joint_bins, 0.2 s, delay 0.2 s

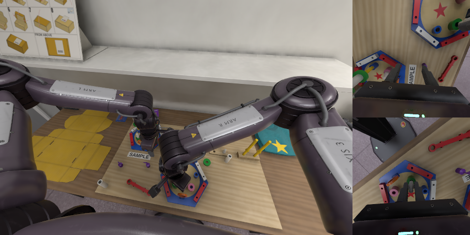R joints 100 1 -108 118 -69 1 55, 274 42 75, 0 0 -100, 49 87 0, 16. L joints 111 42 -120 121 -69 5 75, 399 167 100, 0 0 -100, -100 0 0, 58. Torso joints 690. Base. Camera 134 14 622, 68 11 -73, 16 -99 0

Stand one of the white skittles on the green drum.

128 128 128 128 128 128 127 0 128 128 128 128 128 128 128 134 128 128 128 128
